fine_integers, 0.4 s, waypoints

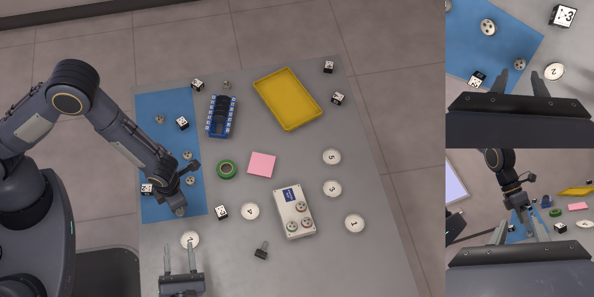R 460 -40 147, 0 100 0, 97 0 -25, 48. L 453 119 66, 0 0 -100, 38 -92 0, 45. Base. Camera 610 -423 1326, 0 49 -87, 99 -13 -7
46040,-3960,14695,-13178,-10175,-10197,4814,45301,11916,6646,30762,6155,-22,4550,0,0,0

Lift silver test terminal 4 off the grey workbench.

46009,-3918,14723,-13178,-10179,-10199,4814,45479,12006,1648,30763,6156,-20,4550,-8,-7,-5
